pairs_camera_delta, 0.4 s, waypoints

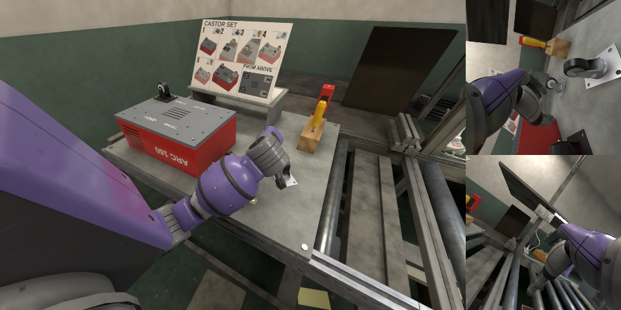R 485 167 210, 42 16 89, 42 -91 -3, 96, tips 15 -12 123, 21 106 124, 4 106 125, -13 107 122. L 88 -25 584, -34 14 93, -70 62 -35, 49, tips 15 -15 124, 23 -79 125, 6 -78 125, -10 -40 66. Base. Head 46 41. Camera 463, 0 -76 -66

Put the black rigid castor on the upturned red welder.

R: thumb thumb_x=+0 thumb_y=+0 thumb_z=+0 ring ring_x=+0 ring_y=+0 ring_z=+0 | L: position x=-41 y=+16 z=-29 rotation rx=-0.4 ry=+2.4 rz=+2.0 grip=+1 thumb thumb_x=+0 thumb_y=+0 thumb_z=+0 index index_x=+0 index_y=-1 index_z=+0 middle middle_x=+0 middle_y=+0 middle_z=+0 ring ring_x=+0 ring_y=-1 ring_z=+0
